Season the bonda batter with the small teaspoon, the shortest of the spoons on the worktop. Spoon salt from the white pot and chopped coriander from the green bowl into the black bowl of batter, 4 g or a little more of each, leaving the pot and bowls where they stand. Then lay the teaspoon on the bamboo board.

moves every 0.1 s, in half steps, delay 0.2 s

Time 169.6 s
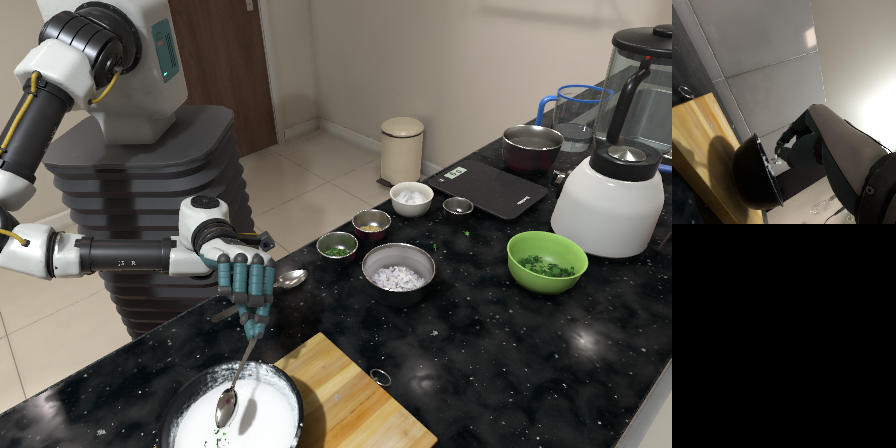C536 R471606342509550414571436471000t516541624i517552625m506545563r490543556l478541551e372586372

R511508502501502575500
R507506501500502576500
R504506504503502579500
R503504503502500581500
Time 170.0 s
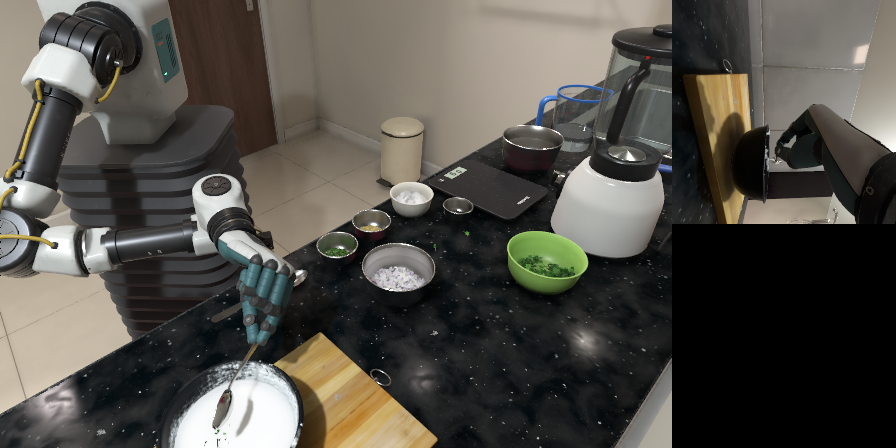C536 R472608341478547414594486468000t516541624i517552625m506545563r490543556l478541551e380598379

R502504504500498585500
R500502503501498591500
R496502504502500595500
R492500503501500596500
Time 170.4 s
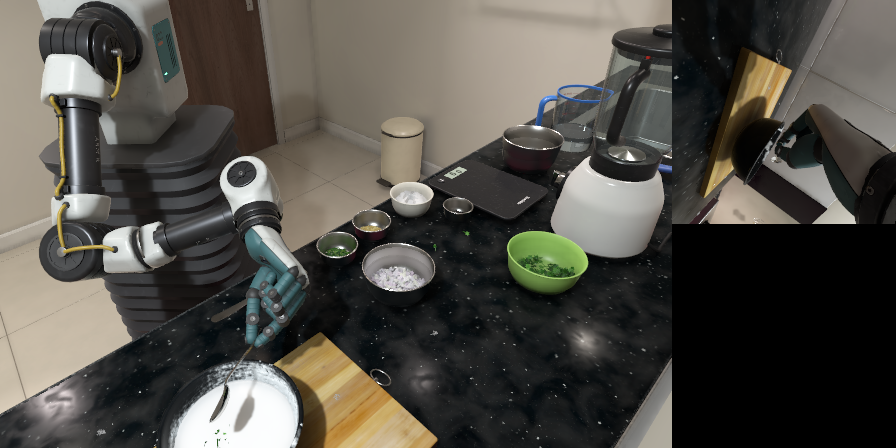C536 R471609342458531415588534469000t516541624i517552625m506545563r490543556l478541551e398610392

R489498503502500598500
R487496505501498599500
R505492521499488592500
R539486552494468577500
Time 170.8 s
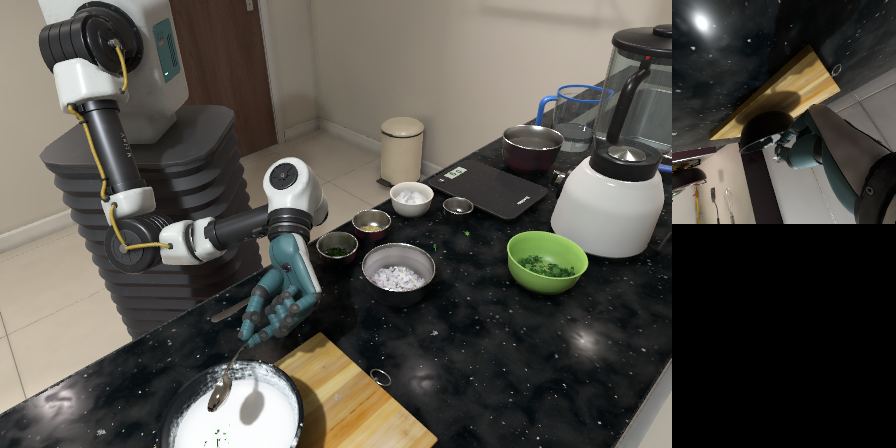C536 R469608342447498415547582469000t516541624i517552625m506545563r490543556l478541551e414614403

R577478582494446554500
R604476599495430526500
R623476603497424509500
R631484597499422501500
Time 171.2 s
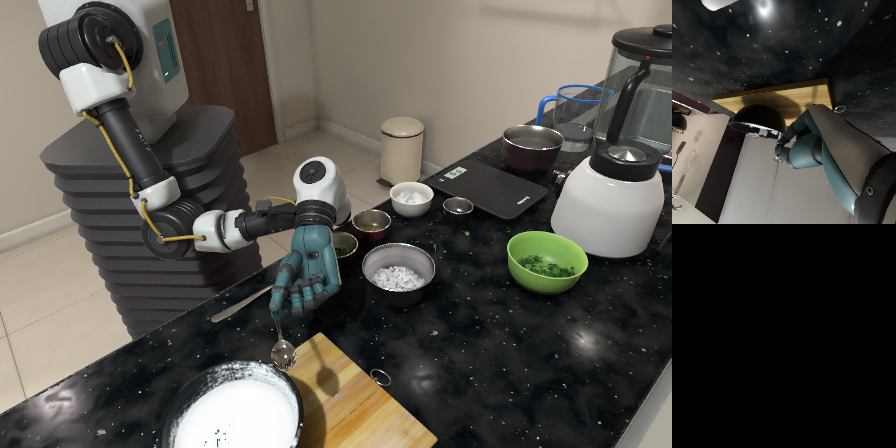C536 R484604355482479404521595476000t516541624i517552625m506545563r490543556l478541551e421619421

R639490588500420500500
R642494579501420501500t504521491i504478490
R643496575506424514500
R644498577514432535500
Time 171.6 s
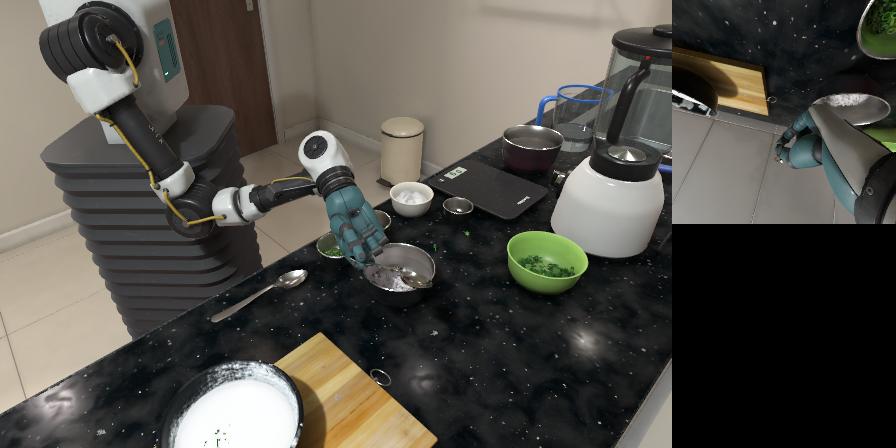C536 R513603374534480408529595490000t516541624i517552625m506545563r490543556l478541551e425620437

R639500574520444554500
R623498565522458567500
R601498553520470570500
R578496542517478562500
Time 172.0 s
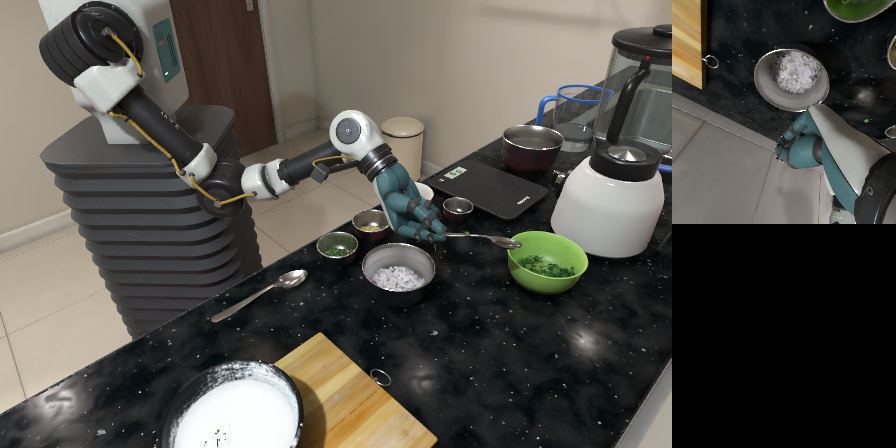C536 R542604389569507428497600507000t515541624i516552626m506545563r490543556l478541551e445608442

R561496534513482550500
R551496528511486541500
R532494519507490525500
hold
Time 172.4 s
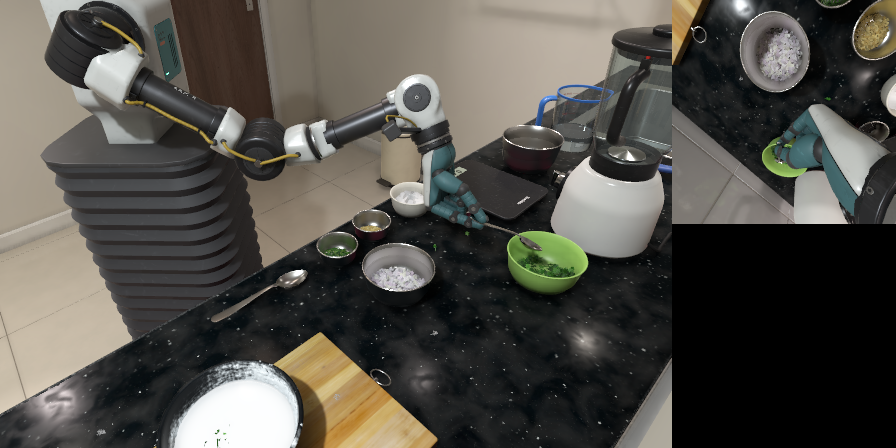C536 R557605397569540439459590513000t515541624i516552626m506545563r490543556l478541551e464587442

R497498503
hold
hold
R504508501502512504500
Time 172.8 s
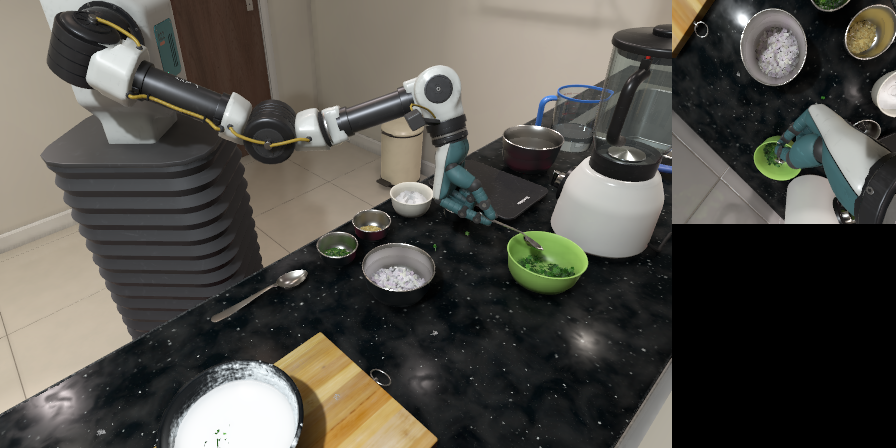C536 R558605398568544441455588513000t515541624i516552626m506545563r490543555l478541551e466583442

R513518501503522511500
R516520501499522513500
R508516500496514510500
R500518500492502509500
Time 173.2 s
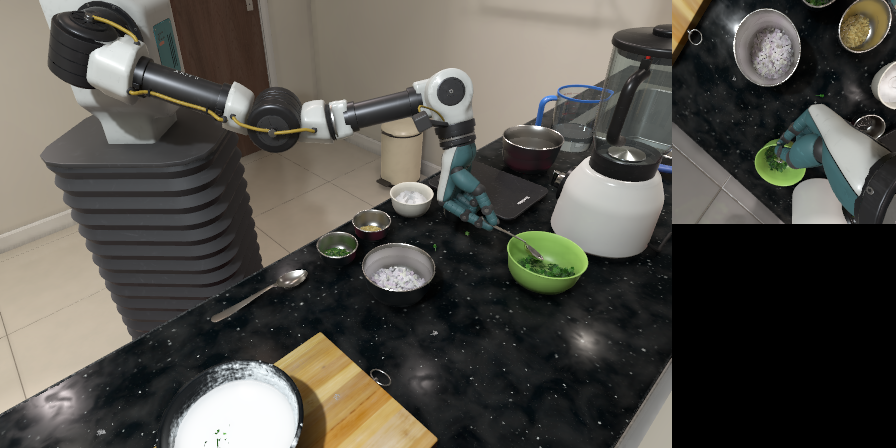C536 R560609397558548434452585519000t515541624i516552626m506545563r490543556l478541551e471572441

R497520500488490508500
R496524502486484506500
R499524501487486505500
R503522500491492497500
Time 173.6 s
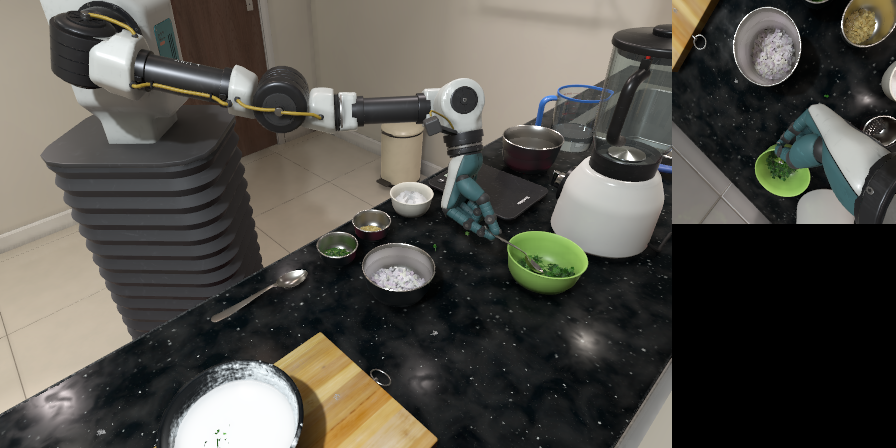C536 R561614397559546433446584510000t515541624i516552626m506545563r490543556l478541551e472569442

R508518500497500489500
R511518500501504482500
R511516500499504480500
R508516500498504479500
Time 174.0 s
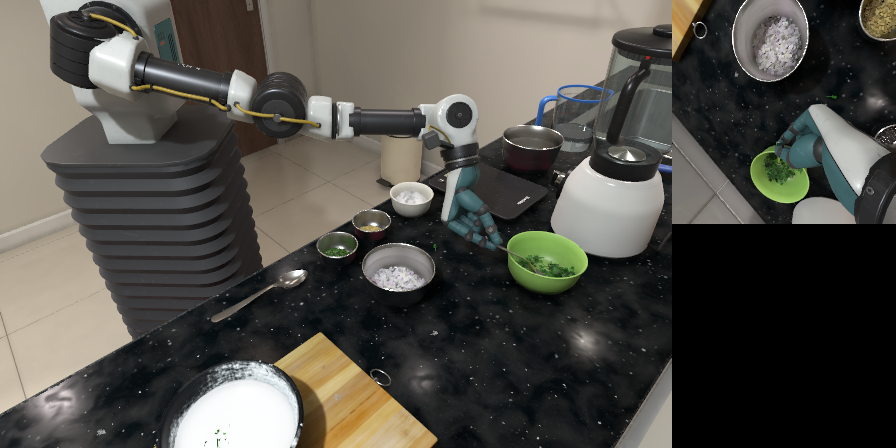C536 R563618396562540432451587507000t516541624i516552626m506545563r490543556l478541551e472571442

R506514500498502479500
R500512503502504474500
R490512505507506469500
R485512508510508466500
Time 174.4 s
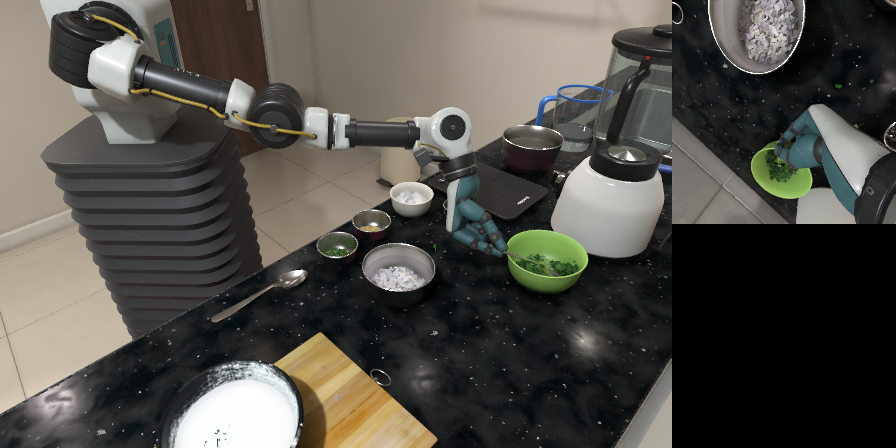C536 R565621396565530431465593508000t516541624i516552626m506545563r490543556l478541551e468579442

R483512506511506464500t502521490i504477489
R486510506509506464500
R486512506509506464500
R492506506504504466500
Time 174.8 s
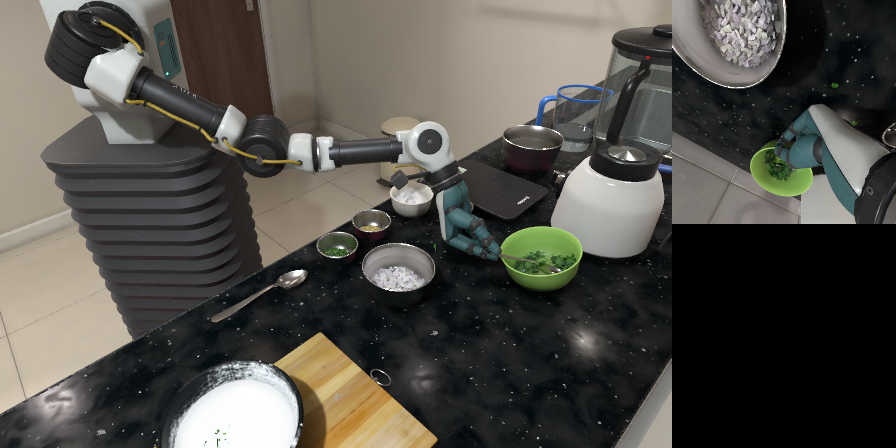C536 R562624396568519429489598517000t515541624i517552626m506545563r490543555l478541551e459594443

R497498503503502467500
R501484501499502466500
R503474500495502468500t504520491
R498468496490492472500
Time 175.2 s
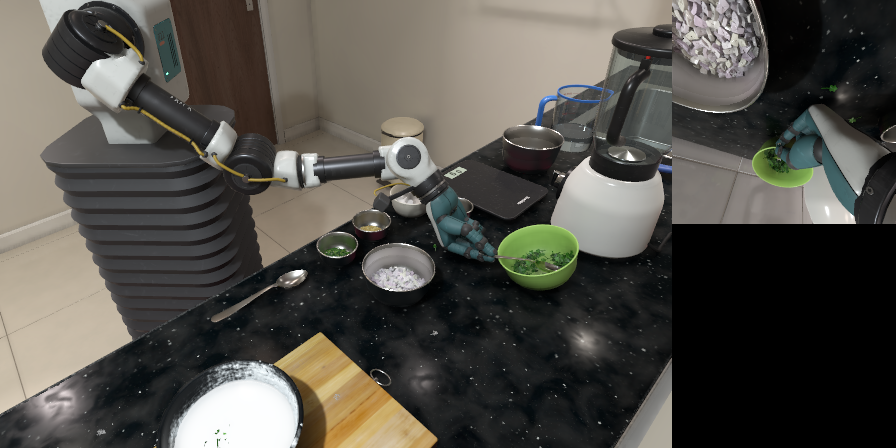C536 R562624397569505428513597519000t514542623i518552626m506545563r490543556l478541551e452602443

R493466490486480479500
R488466483484472488500
R488466481484468491500
R489468482484466494500t506520491
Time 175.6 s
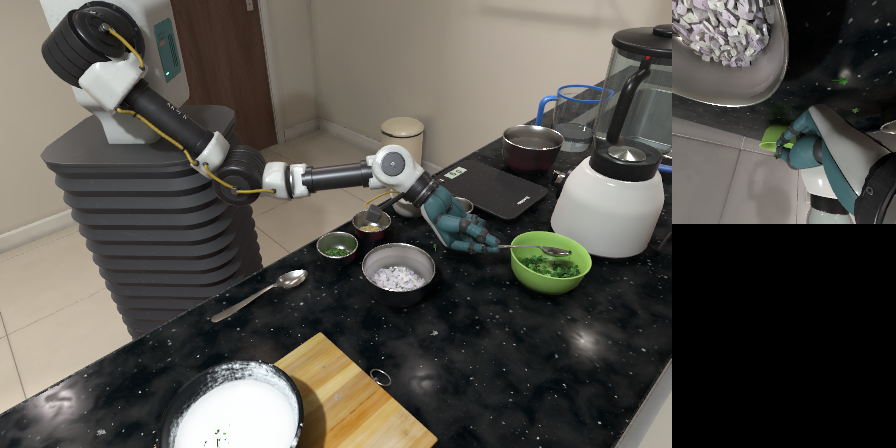C536 R561618395576489436526596514000t514541623i518552626m506545563r490543555l478541551e445608441

R489470482484468494500
R493476490490478496500
hold
hold
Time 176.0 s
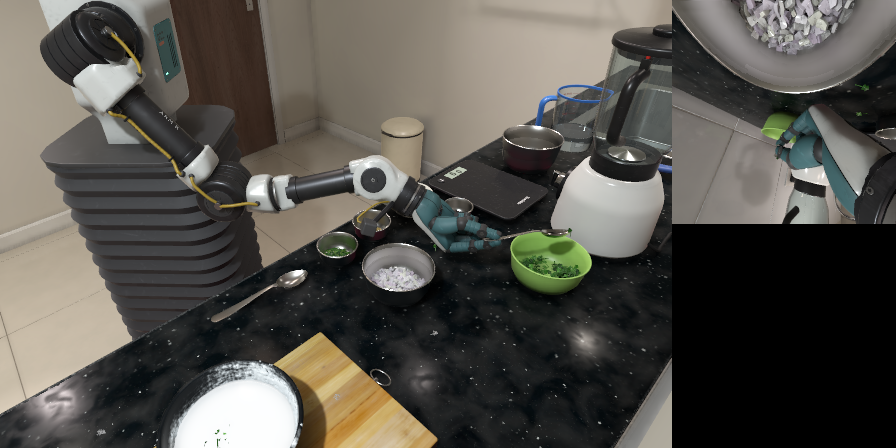C536 R560612392587480454527596511000t514541623i518552626m506545563r490543555l478541551e439612435

hold
hold
hold
hold
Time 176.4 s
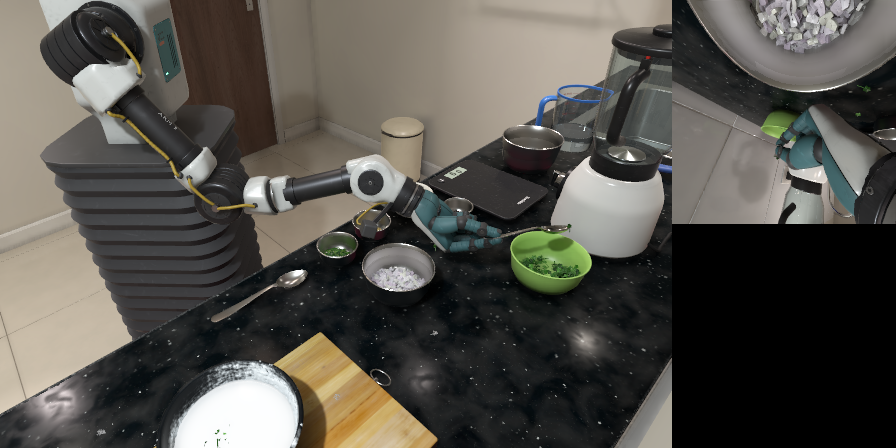C536 R560612392587480455527596511000t514541623i518552626m506545563r490543556l478541551e439612435

Rt506521491
hold
hold
hold
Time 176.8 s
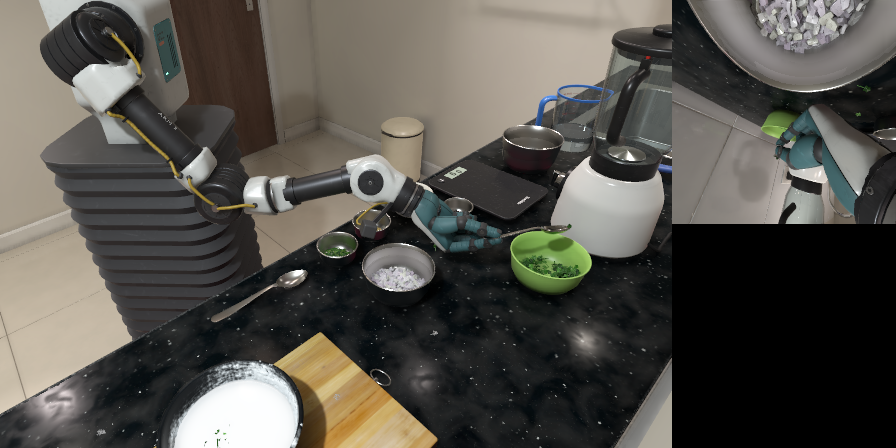C536 R560612392587481455527596511000t515541623i518552626m506545563r490543556l478541551e439612435

hold
Rt507521491
R499494504499502504500
R500486508501510523500
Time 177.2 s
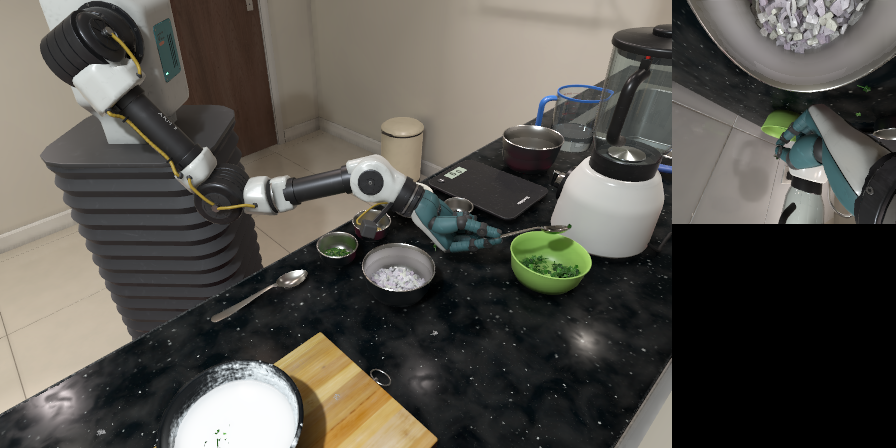C536 R560612392587481455527596511000t515541624i518552626m506545563r490543556l478541551e439612435

R502478513503516541500
R502472515503520549500
R502476515503520552500
R505474515505522551500
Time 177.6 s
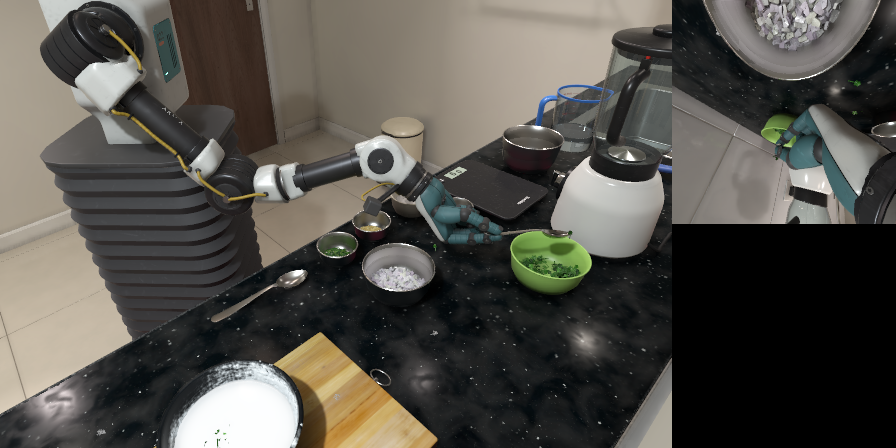C536 R561610394584505446501599510000t515541624i518552626m506545563r490543556l478541551e448605439

R505474515505522551500
R503474514503520549500
R502476513505518545500
R500482508504512528500
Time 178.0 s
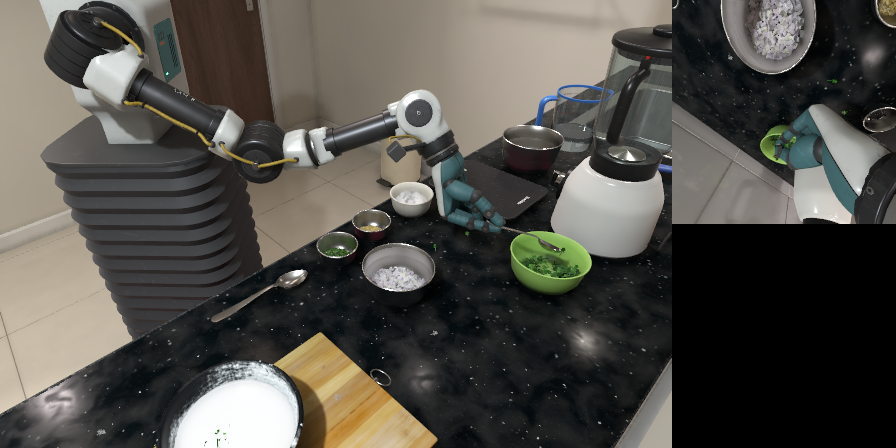C536 R561607396571530436472595514000t515541624i518552626m506545563r490543556l478541551e463588442

hold
hold
hold
hold
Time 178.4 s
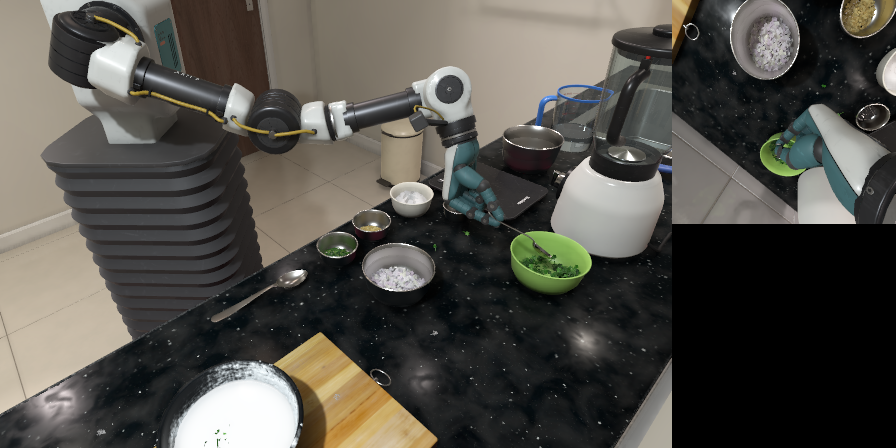C536 R561606397563540433461591518000t515541624i518552626m506545563r490543555l478541551e469578442

hold
hold
Rt507521491i503478489
hold
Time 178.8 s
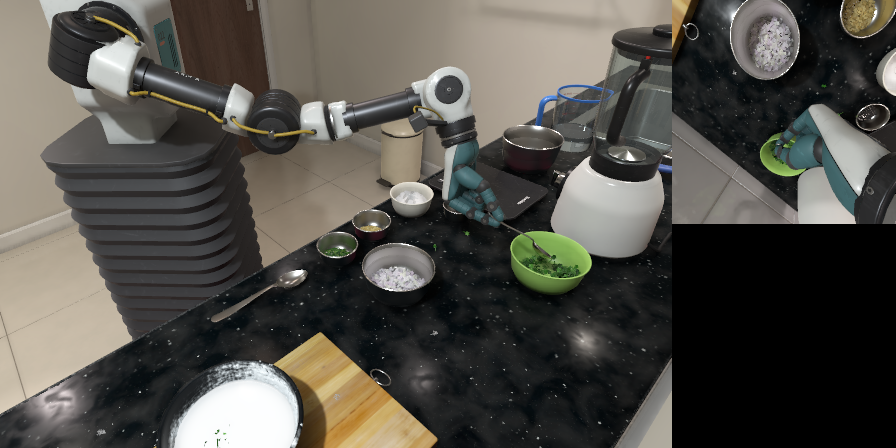C536 R561606397563540433461591518000t515541624i518552626m506545563r490543555l478541551e469578442

hold
hold
hold
hold
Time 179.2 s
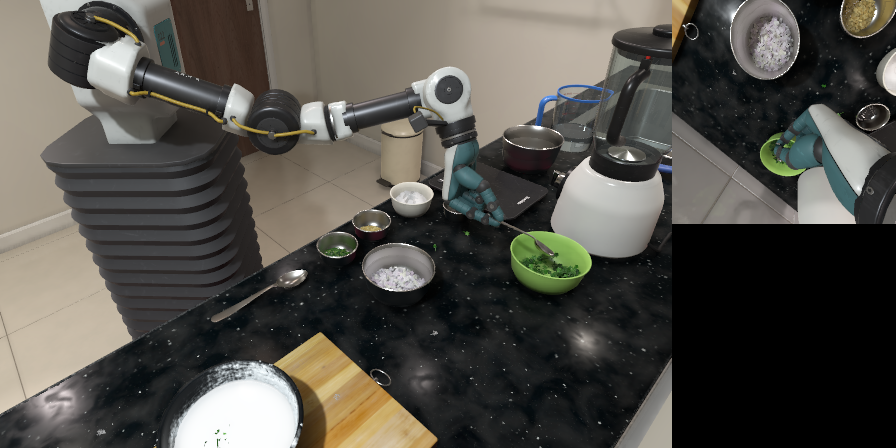C536 R561606397563540433462591518000t516540624i517551625m506545563r490543556l478541551e469578442

hold
hold
hold
R501516501500498508500
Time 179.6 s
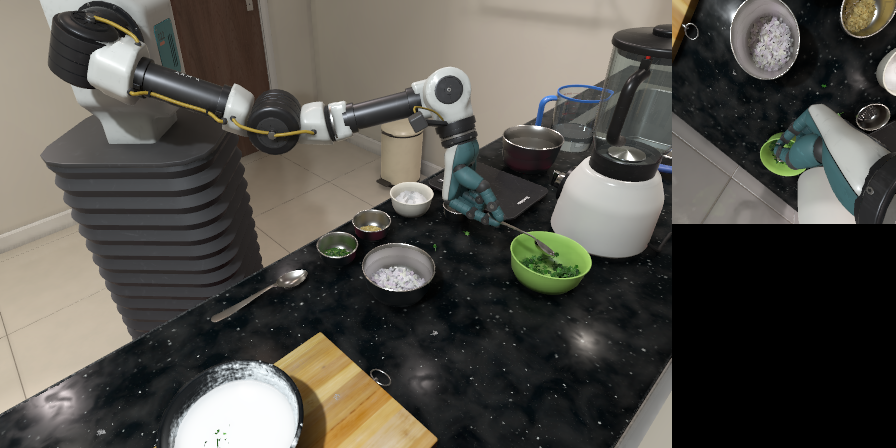C536 R561606396563540433462591518000t517540624i517551625m506545563r490543556l478541551e469578442

R503534500502498515500
R503536500502498515500
R501528501500498508500
R501524501499496504500
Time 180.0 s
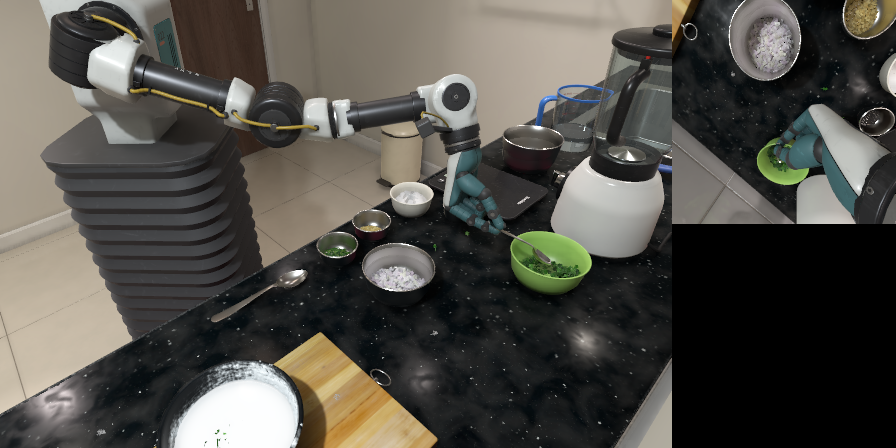C536 R562611396560545434454587518000t517540624i517551625m506545563r490543555l478541551e471572441

R500522500
R503520500498500496500
R507518501500502489500
R513516501501502484500
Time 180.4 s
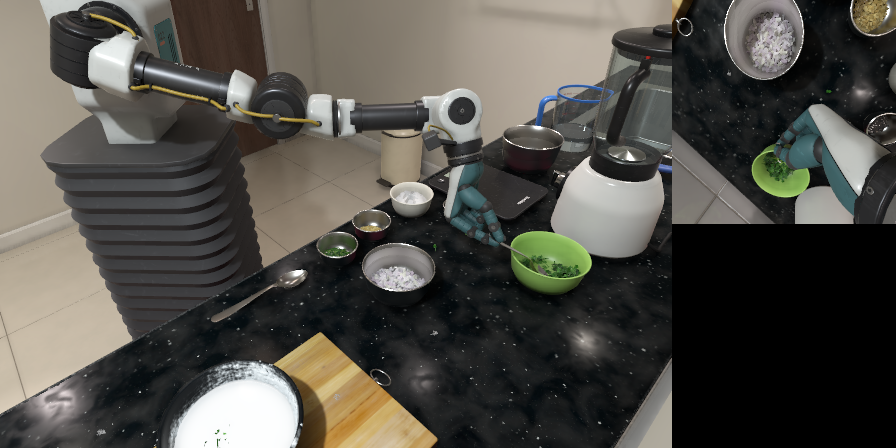C536 R563617396561545435453587517000t517540624i517551625m506545563r490543555l478541551e472570440

R513514501501502482500
R507514501496500477500
R499516501495500473500
R489518503495500468500
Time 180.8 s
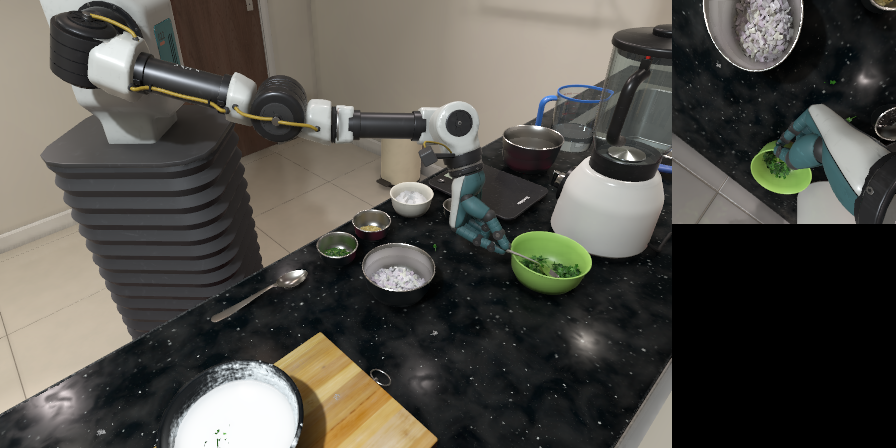C536 R566620395565537434464592517000t517540624i517551625m506545563r490543555l478541551e470574440

R483514503496500463500
R480514506501502463500
R483510506509506464500
R489508506511506467500t504522491i504479490
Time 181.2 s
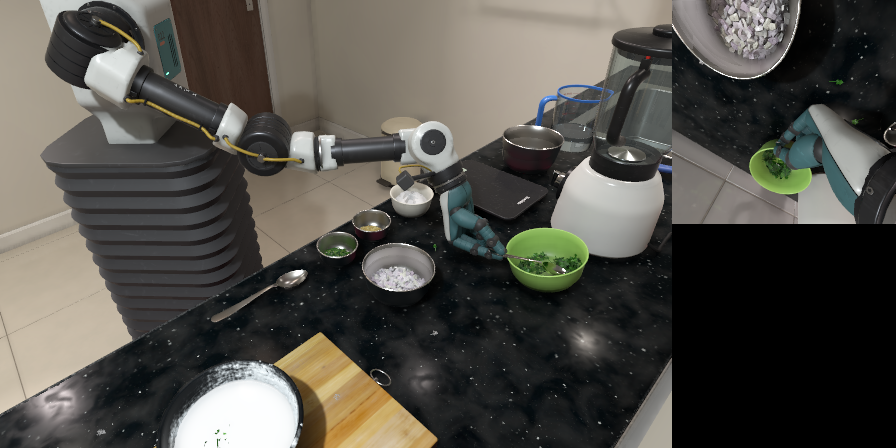C536 R564624396571520433487598516000t517540624i517551625m506545563r490543555l478541551e459593442

R493504505509504467500
R499496501504504466500
R503486500497502465500
R501472499490496469500
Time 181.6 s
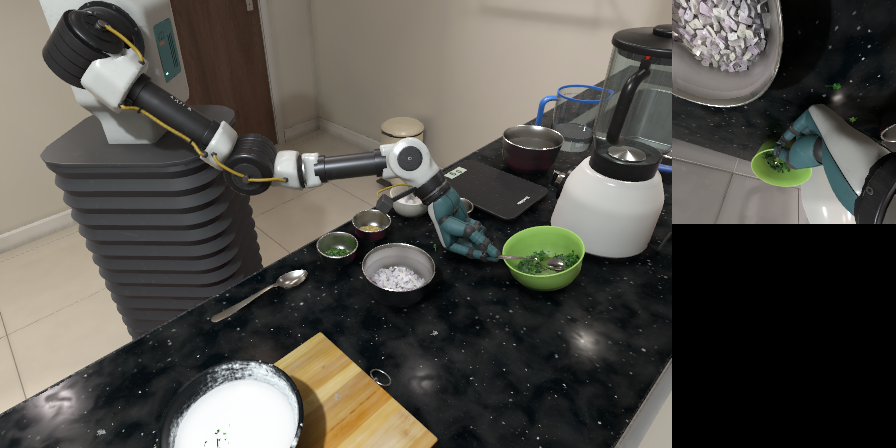C536 R563625396572508431511597522000t517540624i517551625m506545563r490543555l478541551e452601442

R494464495483488474500
R490460488481478482500
R487462482481470488500
R488462478481468491500
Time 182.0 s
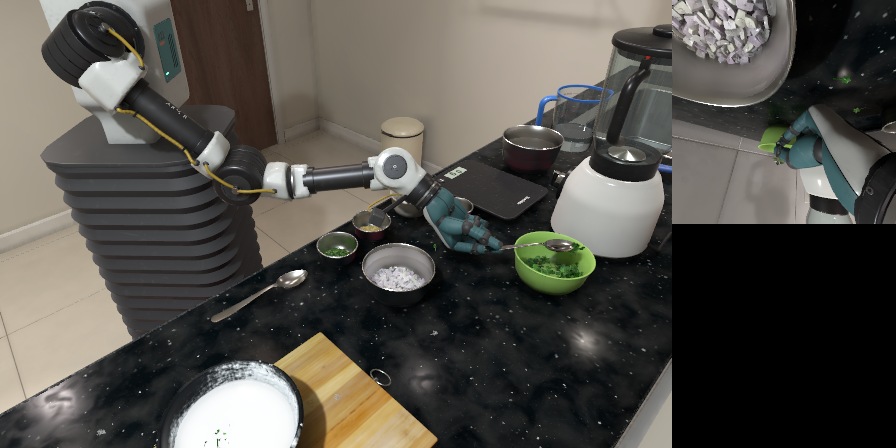C536 R563618395577489437527595515000t517540624i517551625m506545563r490543555l478541551e446607441

R489466479483470492500
R494476489488482495500
Rt503522491
hold
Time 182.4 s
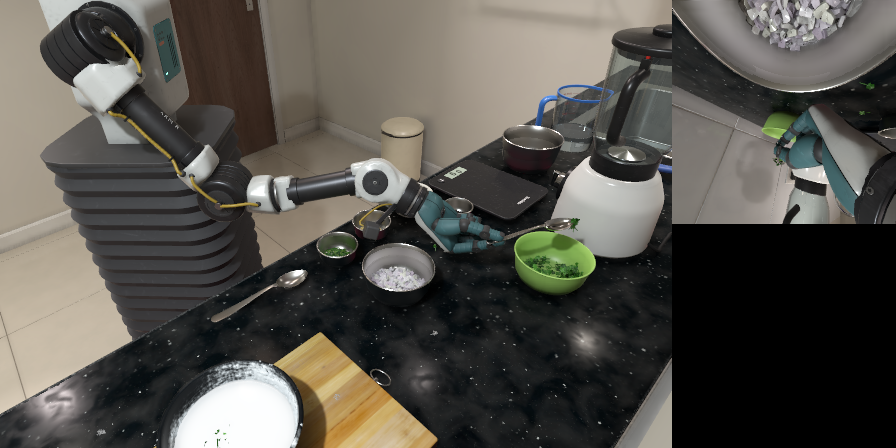C536 R561612392586478454529595511000t517540624i517551625m506545563r490543555l478541551e440611435

R497498503500500500500
hold
hold
hold
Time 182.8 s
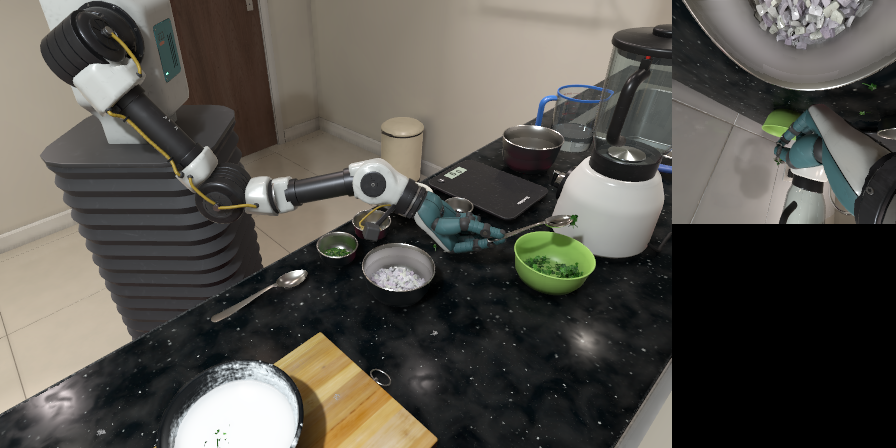C536 R561612392586478455529595510000t516540624i517552625m506545563r490543555l478541551e440611435

hold
hold
hold
hold
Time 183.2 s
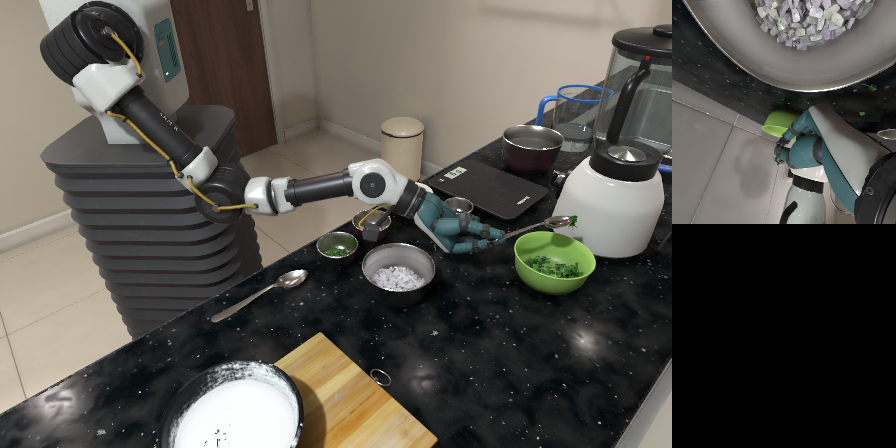C536 R561612392586478455529595510000t516540624i517552625m506545563r490543555l478541551e440611435

hold
hold
hold
R476488497500510500500
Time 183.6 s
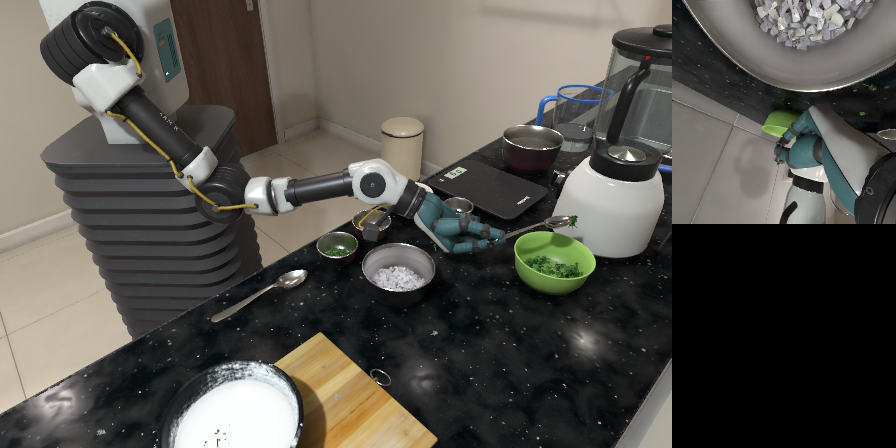C536 R561612392586478455529595510000t516540624i517552625m506545563r490543555l478541551e440611435

R450480489500520500500
R424472482501532501500
R411466475503538500500
R400464470501544499500
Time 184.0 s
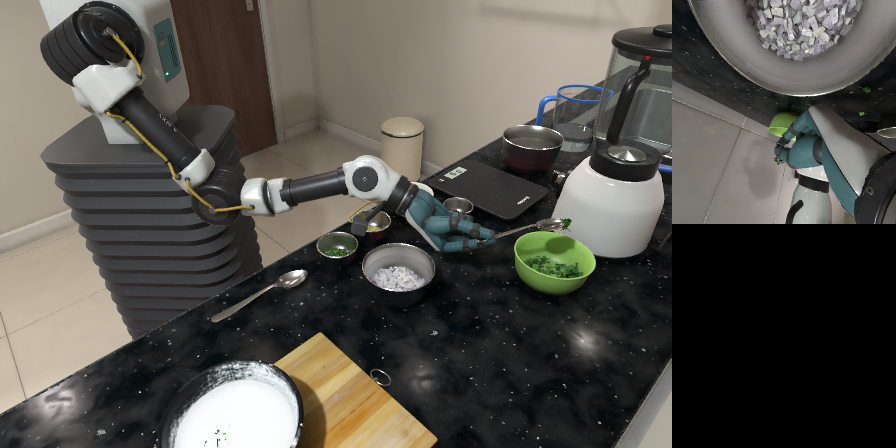C536 R553609389580479444530595507000t516540624i517552625m506545563r490543555l478541551e436614436

R393466466500550500500
R388472462500554500500
R387480458500556500500
R388488453500556500500
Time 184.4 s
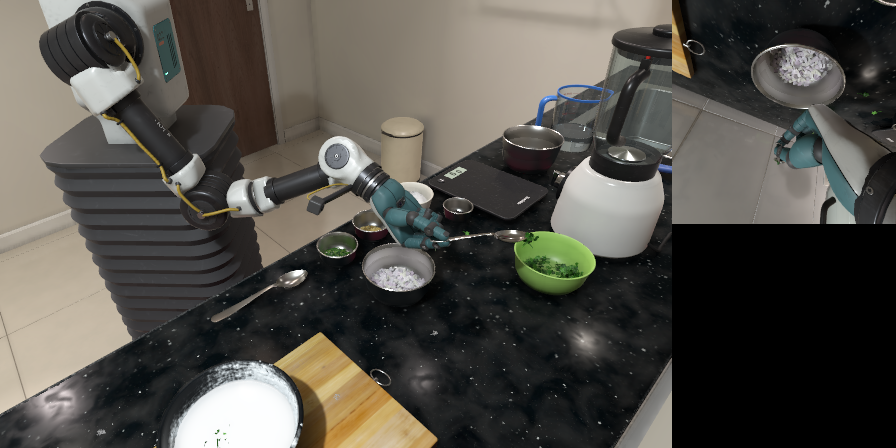C536 R531604381559480421530595499000t516540624i517552625m506545563r490543555l478541551e429618438

R389492449500558500500
R390496448499558499500
R390498445499558499500
R394502440499558499500
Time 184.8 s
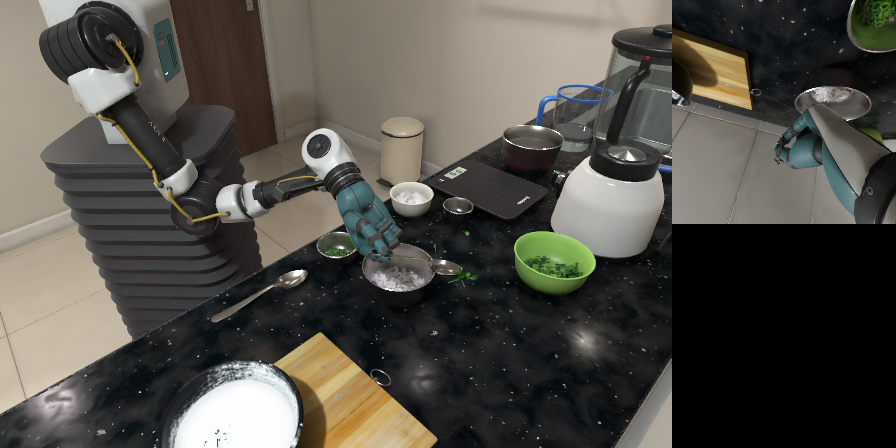C536 R508603370525480405528595488000t516540624i517552625m506545563r490543555l478541551e424620434

R397506435500558500500
R400514429500560500500
R404518427501558499500t502522490
R411520426501556493500
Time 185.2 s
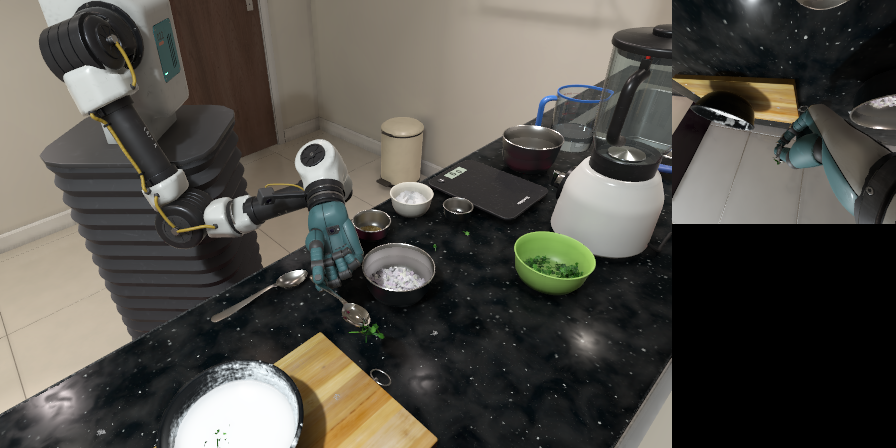C536 R486605357487480403521595478000t516540624i517552625m506545563r490543555l478541551e421619422

R420518431501550482500
R446512450503536459500
R476504473502520436500
R498498490500508424500
